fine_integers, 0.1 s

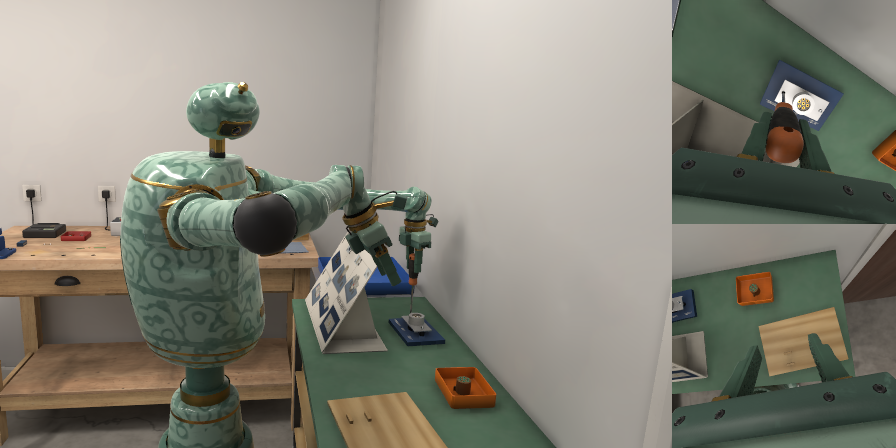R 438 -200 353, 46 12 -88, 25 -97 0, 59. L 565 362 203, 4 3 -100, 46 -89 -1, 32. Base. Camera 343 -1260 686, -2 98 -21, 100 2 4
43813,-20020,35345,-29647,-3783,-7540,5856,56532,36169,20298,-30349,-7358,-668,3157,0,0,0

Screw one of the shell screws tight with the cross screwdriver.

43827,-20023,35346,-29648,-3782,-7540,5856,56531,36234,20150,-31360,219,-664,5,3,-3,-1
